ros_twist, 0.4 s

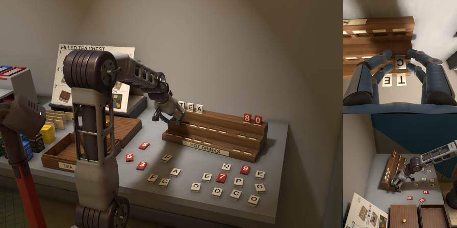R 851 -32 868, 55 -7 -83, 18 98 3, 32, tips 18 -24 147, 18 23 147, -18 24 147, -18 -24 147. Base. Camera -333 -499 1510, 83 34 -44, 35 -94 -6

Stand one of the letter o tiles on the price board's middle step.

twist: {linear: {x: -0.038, y: -0.008, z: 0.020}, angular: {x: -0.03, y: 0.00, z: 0.00}}
gripper: {position: 0.034}
thumb: {thumb_x: 0.000, thumb_y: 0.000, thumb_z: 0.000}
index: {index_x: 0.000, index_y: 0.000, index_z: 0.000}
middle: {middle_x: 0.000, middle_y: 0.000, middle_z: 0.000}
ring: {ring_x: 0.000, ring_y: 0.002, ring_z: 0.000}
cmd_vel: {linear: {x: 0.000, y: 0.000}, angular: {z: 0.000}}
